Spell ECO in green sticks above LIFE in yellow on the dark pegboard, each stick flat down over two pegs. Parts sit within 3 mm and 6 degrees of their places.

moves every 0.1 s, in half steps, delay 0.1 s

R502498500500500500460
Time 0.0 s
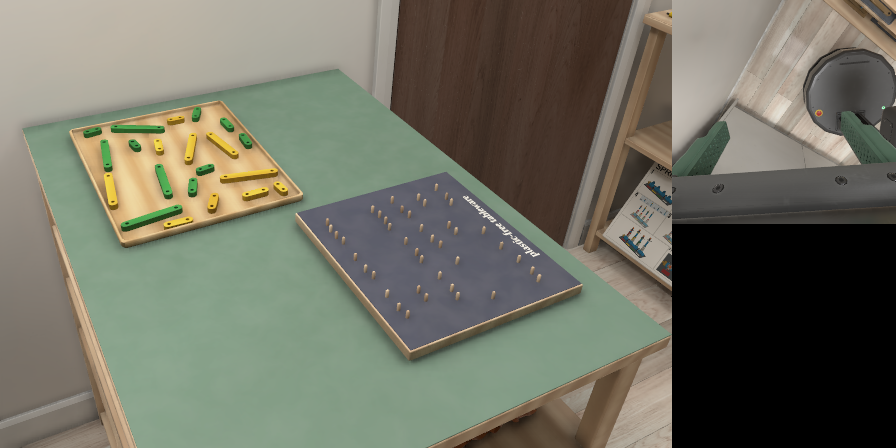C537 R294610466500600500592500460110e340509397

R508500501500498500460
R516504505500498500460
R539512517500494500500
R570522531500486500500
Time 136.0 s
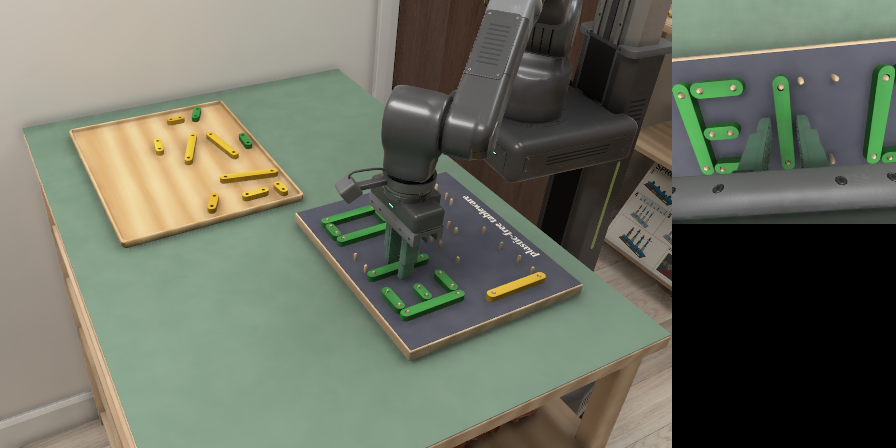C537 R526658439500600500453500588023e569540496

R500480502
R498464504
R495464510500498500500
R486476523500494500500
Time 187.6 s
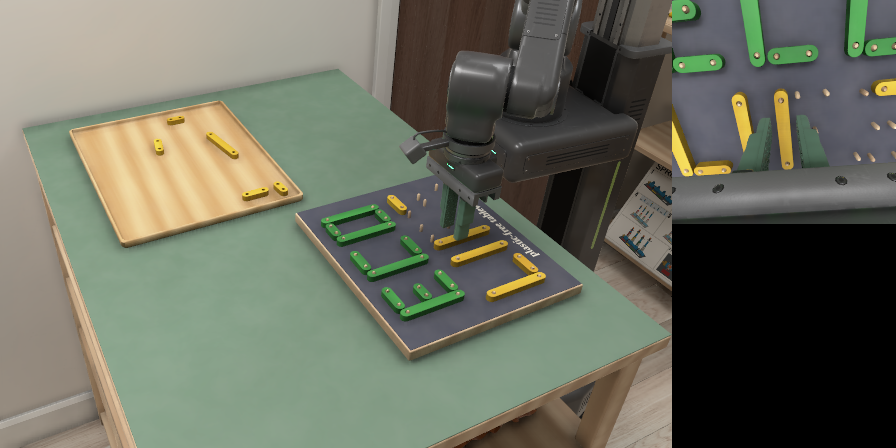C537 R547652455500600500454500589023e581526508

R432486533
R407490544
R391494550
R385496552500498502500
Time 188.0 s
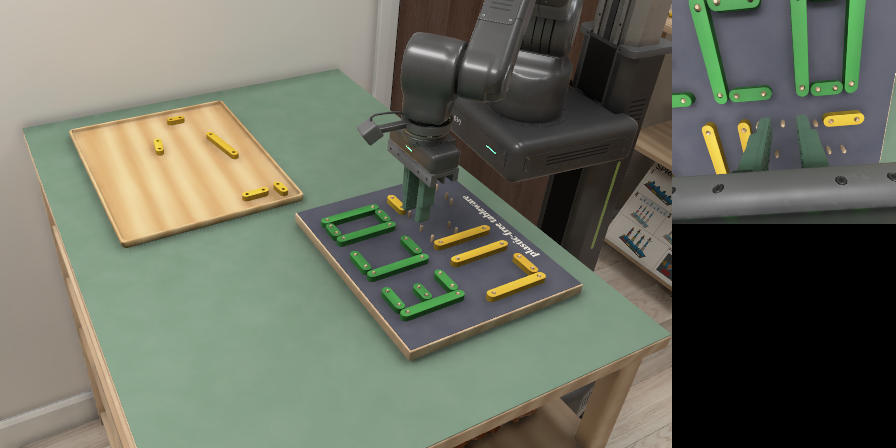C537 R530650463500600500454500589023e575525512

R385498552
R387498552
R387500552
R387498552
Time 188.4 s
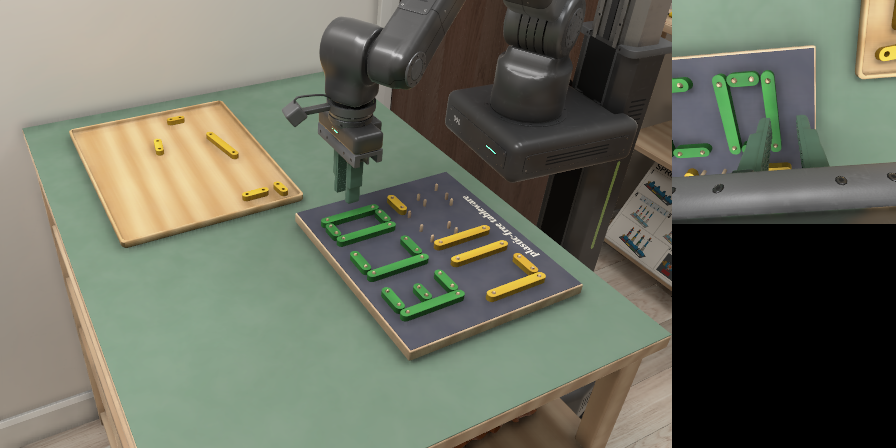C537 R505650474500600500453500588023e561528516

R387500552
R391502550
R401508547500498500500
R424514537
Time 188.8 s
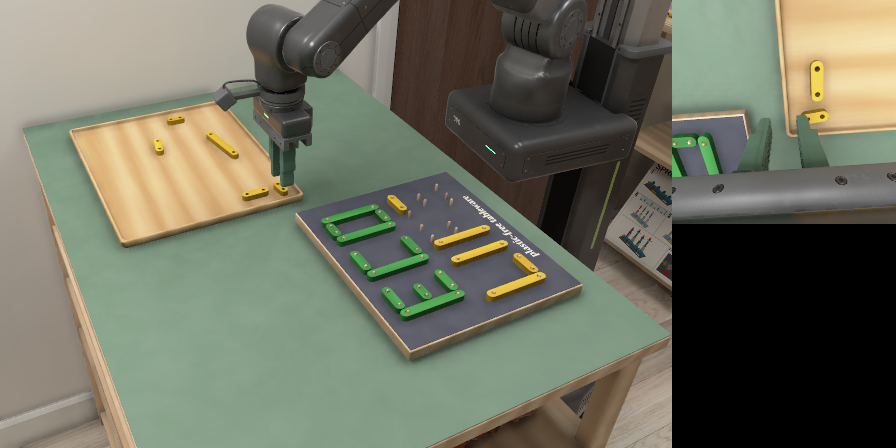C537 R480650484500600500453500588023e546534520

R455518523
R483514509
R496506502
hold
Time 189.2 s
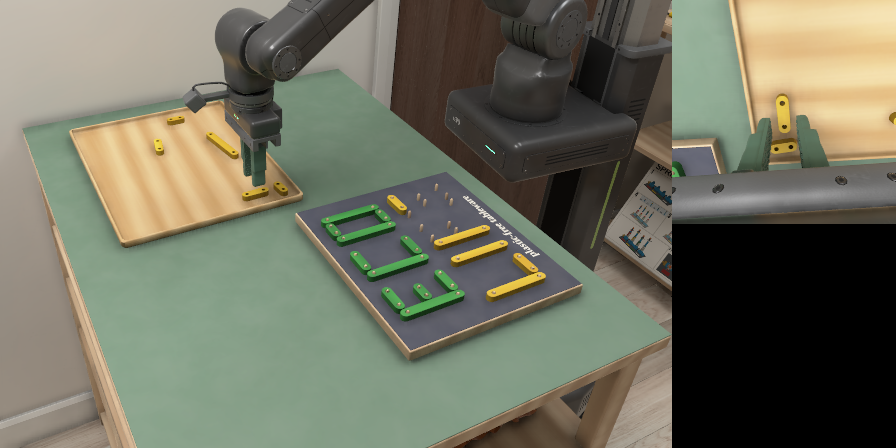C537 R471654488500600500452500588023e539540521

hold
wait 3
R504498502
hold
hold
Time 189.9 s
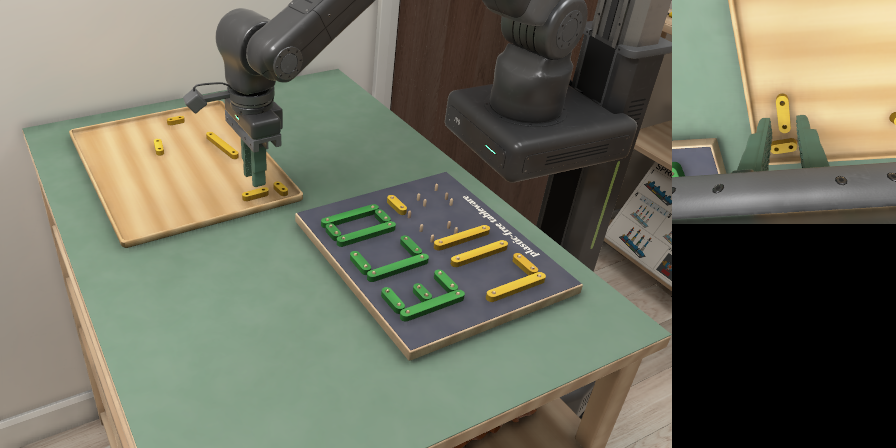C537 R471654489500600500452500588023e539540521

R500498500
hold
R502508502
R502524502
R500532500
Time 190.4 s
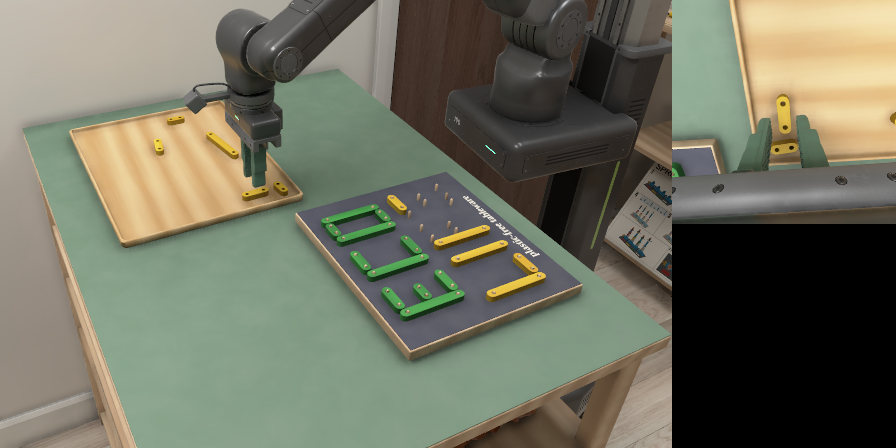C537 R471654488500600500452500588023e538540520

R500532500
R500522502
R502508502
R502500502
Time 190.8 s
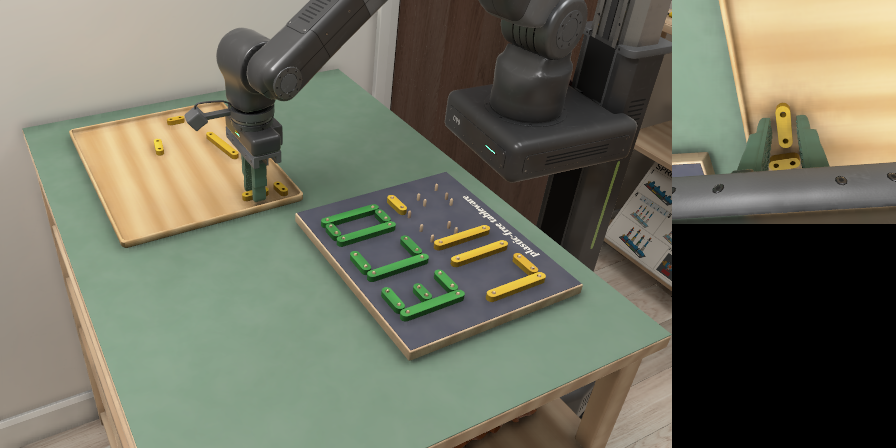C537 R471661488500600500452500588023e536543519

hold
R500498502500500500476
hold
R502500502
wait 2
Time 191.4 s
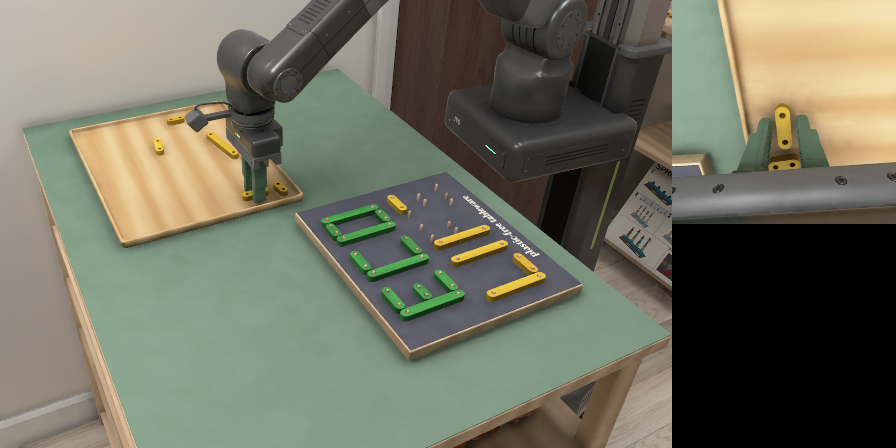C537 R471661488500600500452500588014e536543519

hold
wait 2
R500478502
R502458500500502500500
R512452497500508500500
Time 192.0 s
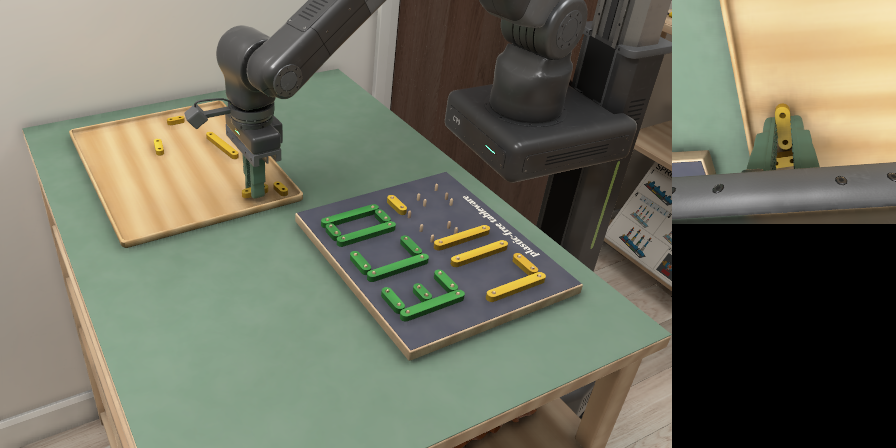C537 R471659488500600500452500588012e537543519

R526456492500516500500
R557464478500536500500
R588472464500558500500
R609484452500572500500
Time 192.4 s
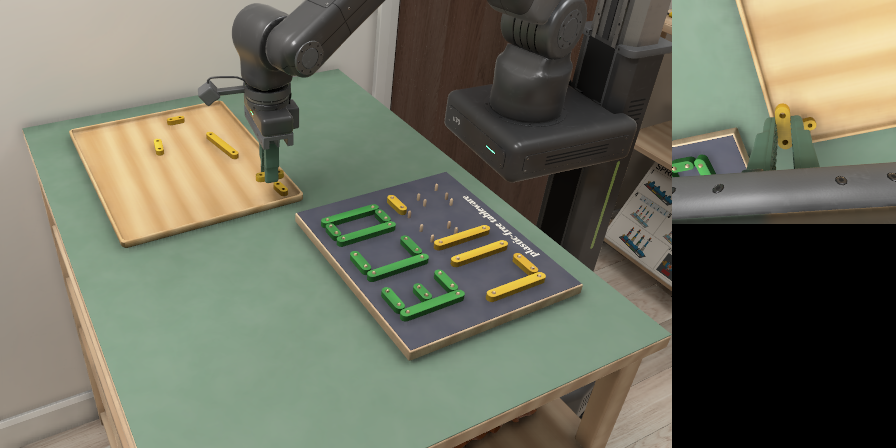C537 R480650485500600500472500596012e543536520

R619494450500580500500
R621498448500582500500
R623498450498584500500
R623500450498584500500
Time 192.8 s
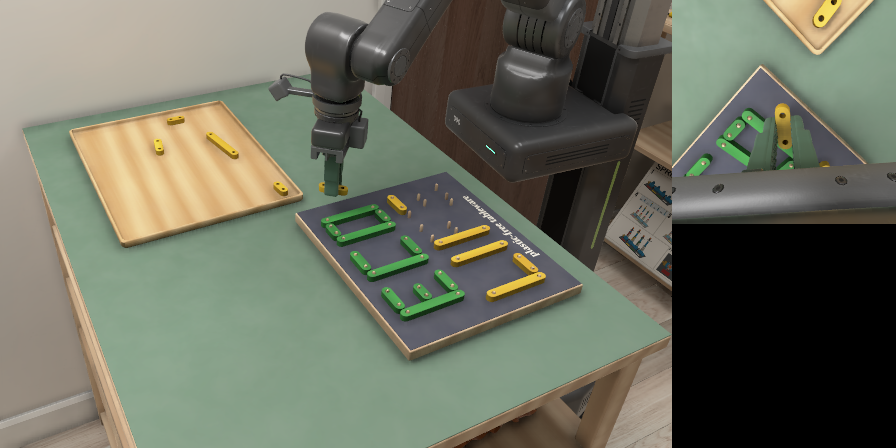C537 R506649473499600501531500595012e558529517

R619500450498582498500
R611506452500576498500
R597510459500568498500
R566514473498546500500
